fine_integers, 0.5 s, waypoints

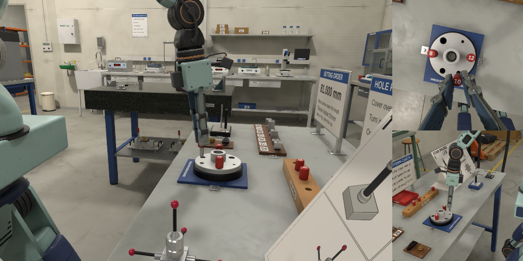R 426 187 111, 15 6 -99, 35 -94 0, 18. Base. Camera 440 -459 301, -4 96 -26, 100 5 2
42586,18736,11087,-30551,-5470,-2406,1796,0,0,0

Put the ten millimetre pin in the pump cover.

42626,18794,9839,-30555,-5464,-2288,12,-10,-4,0
